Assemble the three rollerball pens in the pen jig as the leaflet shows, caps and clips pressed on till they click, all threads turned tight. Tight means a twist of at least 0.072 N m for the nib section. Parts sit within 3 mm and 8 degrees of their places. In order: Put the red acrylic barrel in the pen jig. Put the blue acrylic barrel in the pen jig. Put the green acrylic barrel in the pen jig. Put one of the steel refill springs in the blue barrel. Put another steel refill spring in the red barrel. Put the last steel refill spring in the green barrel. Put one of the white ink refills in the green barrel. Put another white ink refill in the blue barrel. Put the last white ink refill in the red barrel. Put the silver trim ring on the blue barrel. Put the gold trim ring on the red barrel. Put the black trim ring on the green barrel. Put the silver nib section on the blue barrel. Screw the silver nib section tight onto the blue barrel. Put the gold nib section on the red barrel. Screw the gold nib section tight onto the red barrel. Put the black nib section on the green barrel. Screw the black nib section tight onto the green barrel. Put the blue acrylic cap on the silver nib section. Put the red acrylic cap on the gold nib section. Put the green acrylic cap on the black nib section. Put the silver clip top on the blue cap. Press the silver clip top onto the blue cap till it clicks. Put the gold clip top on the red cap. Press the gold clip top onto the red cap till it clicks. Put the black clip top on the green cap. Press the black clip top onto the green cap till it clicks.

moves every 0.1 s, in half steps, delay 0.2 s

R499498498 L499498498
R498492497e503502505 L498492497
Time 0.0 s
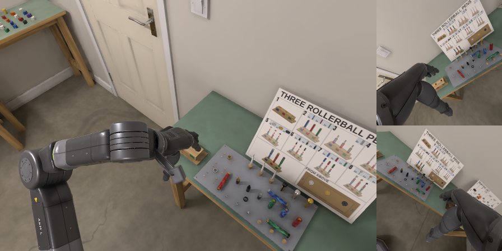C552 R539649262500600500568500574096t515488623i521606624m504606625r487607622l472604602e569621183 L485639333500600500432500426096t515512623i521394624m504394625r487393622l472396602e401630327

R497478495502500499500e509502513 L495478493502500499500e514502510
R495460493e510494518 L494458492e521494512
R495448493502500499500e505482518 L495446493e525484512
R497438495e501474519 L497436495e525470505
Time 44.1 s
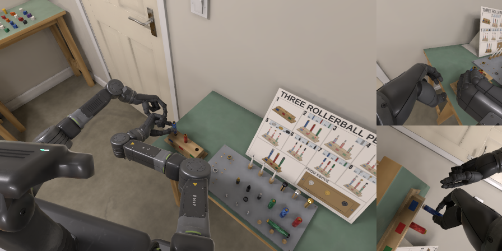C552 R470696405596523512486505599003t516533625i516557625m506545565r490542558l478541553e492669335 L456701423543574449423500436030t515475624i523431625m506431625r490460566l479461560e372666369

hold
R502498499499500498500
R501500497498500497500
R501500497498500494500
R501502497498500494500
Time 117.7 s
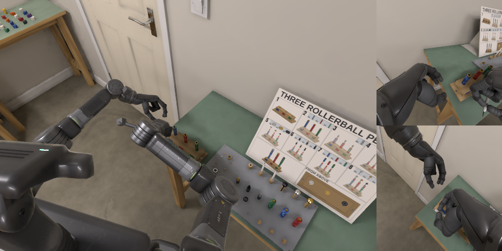C552 R456699395486599507543500590000t517537606i519554608m506545564r490541558l479541552e510680325 L456701423543574449423500436030t515475624i523431625m506431625r490460566l479461560e372666369

R543472488516524530500
R544472489516524530500
R543474488516522530500
R544472489517522532500
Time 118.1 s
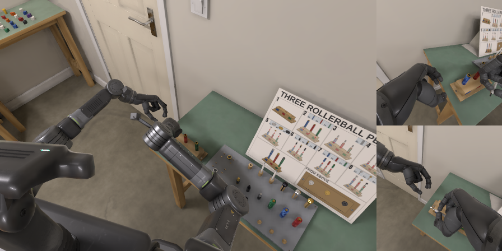C552 R463693394468592521557501582000t517537606i519554608m506545564r490541558l479541552e517684319 L456701423543574449423500436030t515475624i523431625m506431625r490460566l479461560e372666369

R543472488519522531500
R541472489519522528500
R541474489519522528500
R541474489522522529500e516522453
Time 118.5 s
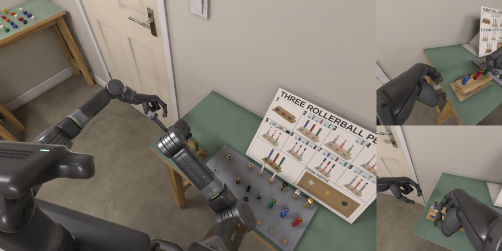C552 R471687393454581536568505573000t517537606i519554608m506545564r490541558l479541552e522690310 L456701423543574449423500436030t515475624i523431625m506431625r490460566l479461560e372666369

R541474489522524529500e515522451
R540474487522522529500e509524453
R541474489521522527500e503526454
R541476489523522526500e498526455
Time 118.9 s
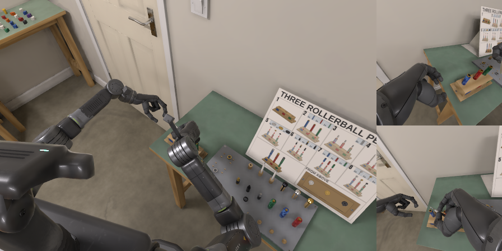C552 R478682392447565554577509563000t517537606i519554608m506545564r490541558l479541552e525694301 L456701423543575449423500436030t515475624i523431625m506431625r490460566l479461560e372666369

R539474490525522526500e496526455
R538476488527522525500e492526452
R538474488527520525500
R538474488527520525500
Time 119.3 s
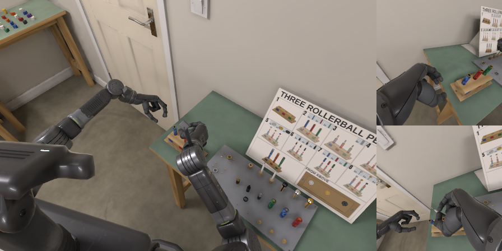C552 R486677391446546570583515554000t517537606i519554608m506545564r490541558l479541552e525699292 L456701423543574449423500436030t515475624i523431625m506431625r490460566l479461560e372666369

R536478490529520524500
R533484492529522524500
R529498492527522522500
R524512493527520522500
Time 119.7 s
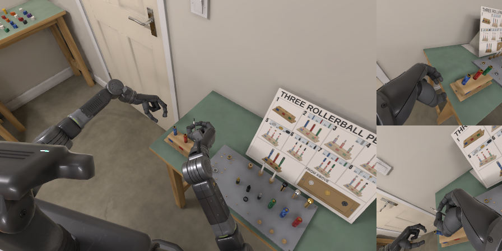C552 R493672389451524584587520546000t517537606i519554608m506545564r490541558l479541552e522704283 L456701423543575449423500436030t515475624i523431625m506431625r490460566l479461560e372666369

R515524494524516517500
R507530495519512514500e452522458
R501530497510508508500
R501526497505504504500
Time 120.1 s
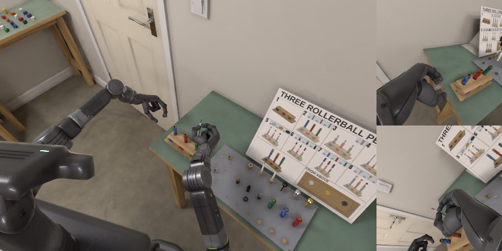C552 R498674389459503591589525539000t517537606i519554608m506545564r490541558l479541552e513710274 L456701423543575449423500436030t515475624i523431625m506431625r490460566l479461560e373666369

R501516497
Rt501503499i501495497r500501499
hold
hold
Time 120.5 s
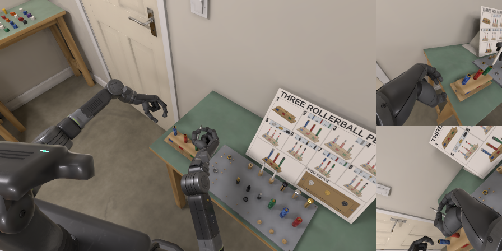C552 R498678389462499592589526537000t517537606i519554608m506545564r490541558l479541552e508712269 L456701423543575449423500436030t515475624i523431625m506431625r490460566l479461560e373666369

hold
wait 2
R499500498504502502500
R499504498507502503500
R501506497507502503500
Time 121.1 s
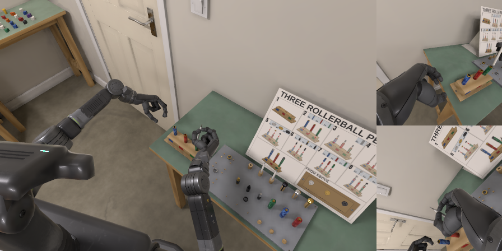C552 R498678389462499592589526537000t518537606i520553608m506545564r490542557l479541552e508712269 L456701423543575449423500436030t515475624i523431625m506431625r490460566l479461560e373666369

R501504497
hold
hold
hold
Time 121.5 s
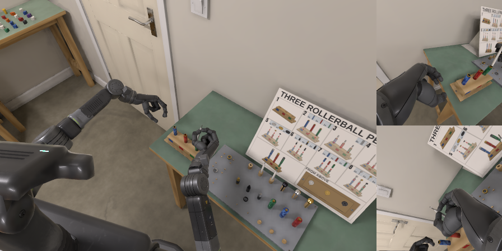C552 R498679389463495593589526537000t518537606i520553608m506545564r490542557l479541552e505713267 L456701423543575449423500436030t515475624i523431625m506431625r490460566l479461560e373666369

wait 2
R501500497
hold
R503502498
hold
R502500499502500496500
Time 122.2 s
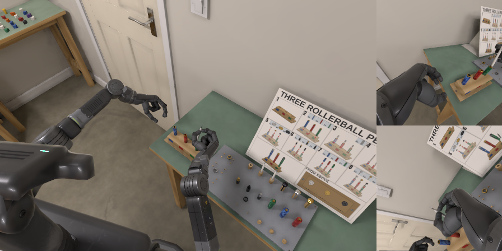C552 R498680389463495593589526537000t518537606i520553608m506545564r490542557l479541552e505713267 L456701423543575449423500436030t515475624i523431625m506431625r490460566l479461560e373666369

R497498499504500492500
R495498496505500489500
R491496494505500487500
R490496492506500484500e506500491
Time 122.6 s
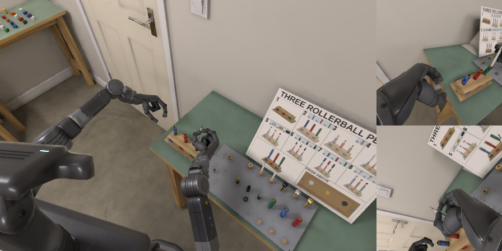C552 R498680389463495593590523537000t518537606i520553608m506545564r490542557l479541552e505713267 L456701423543575449423500436030t515475624i523431625m506431625r490460566l479461560e373666369

R488498493508500483500e510498490
R491500494508500483500e513498491
R489500495508500483500e506498491
R491500494507500485500
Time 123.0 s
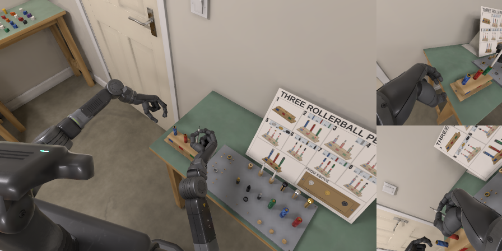C552 R496680388462495592592513538000t518537606i520553608m506545564r490542557l479541552e505713265 L456701423543574449423500436030t515475624i523431625m506431625r490460566l479461560e373666369

R491502494505500487500
R495502496504500492500
hold
R501498497
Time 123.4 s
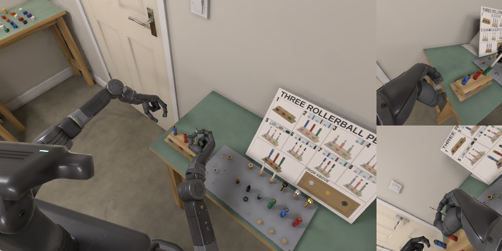C552 R494680387462495592592502538000t518537606i520553608m506545564r490542557l479541552e505713263 L456701423543575449423500436030t515475624i523431625m506431625r490460566l479461560e373666369

R501498497
hold
hold
R501510497
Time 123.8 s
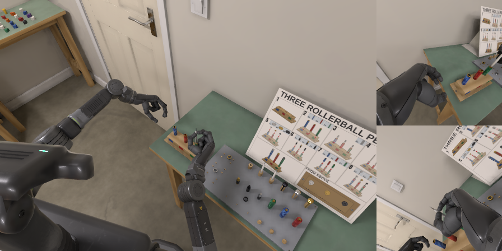C552 R494680387462494592592500538000t518537606i520553608m506545564r490542557l479541552e504713263 L456701423543575449423500436030t515475624i523431625m506431625r490460566l479461560e373666369

R501522497
R501534497
R499538498
R499538498e481504486
R499536498e483504490
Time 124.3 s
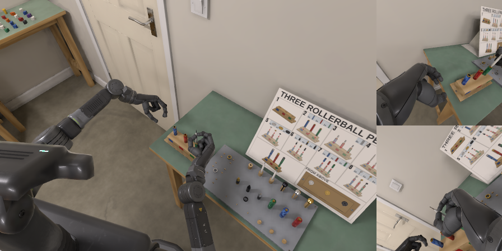C552 R494684387462494592592500539000t518537606i520553608m506545564r490542557l479541552e502714261 L456701423543575449423500436030t515475624i523431625m506431625r490460566l479461560e373666369

R502526499e487502492
R501520497e484502494
Re491500497
hold
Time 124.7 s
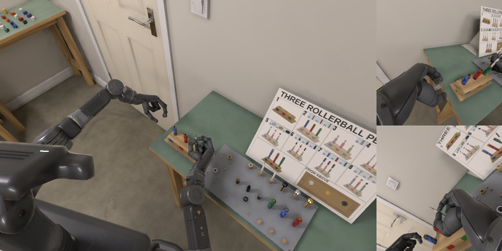C552 R494691387462494592592500539000t518537606i520553608m506545564r490542557l479541552e498715259 L456701423543574449423500436030t515475624i523431625m506431625r490460566l479461560e373666369

hold
R502498499
hold
Rt500501500i500497499
R501496497500504500500t499500500i500499500
R501498497500506500500t500499500i500501500
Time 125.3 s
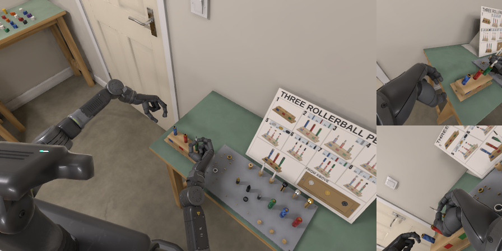C552 R494693387462494592592500539000t518537606i520553608m506545564r490542557l479541552e497715258 L456701423543574449423500436030t515475624i523431625m506431625r490460566l479461560e373666369

R499498498500508500500t500498500i500502500
R503496491500506500500t501497500i500503500
R509492477t500494500i499508500m500499503r500500502l500500502
R524488464495496496500i499508500m500500506l500500503
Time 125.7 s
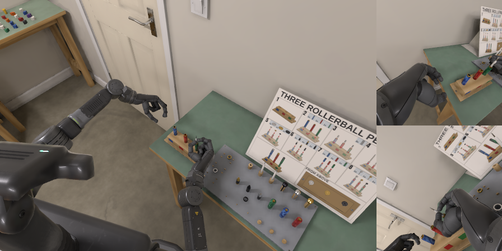C552 R494693387464494593593500536000t518536607i519554608m506545564r490542557l479541552e494715258 L456701423543575449423500436030t515475624i523431625m506431625r490460566l479461560e373666369

R538486460486488490500t500498500m500499507r500498506l500499503
R547484466478482486500i499503500m500500506l500499502
R549486476474478484500m500500504r499500504l500500502
R546486483473474482500r500500502l500500502
